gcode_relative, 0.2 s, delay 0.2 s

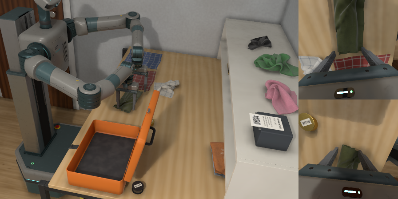R 555 -104 31, 0 0 -100, -100 0 0, 82. L 568 106 31, 0 0 -100, -100 0 0, 108. Base. Camera 875 -1472 1068, -11 81 -57, 98 18 6

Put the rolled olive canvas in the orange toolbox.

T1 G91 G1 X0.3 Y-1.0 Z-5.1
T2 G91 G1 X0.1 Y0.4 Z-5.2
